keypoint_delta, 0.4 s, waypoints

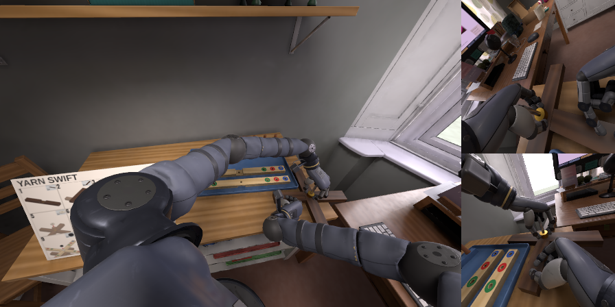R 239 604 353, -1 60 80, 100 -2 2, 0, tips 18 35 123, 17 56 124, 6 44 73, -10 41 65, -21 39 58. L 356 594 368, 0 100 0, -70 0 71, 24, tips 17 -26 124, 24 -64 125, 6 -66 125, -10 -43 56, -22 -42 51. Base. Head 46 44. Camera 637, 0 69 72, 100 0 0

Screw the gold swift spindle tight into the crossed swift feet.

R500510501491503497502503497t497497501i498505502m500500500r500500500l501500500 L502501502480500490519500512t499505500i500494500m500495500r500501504l500501503 B500500500
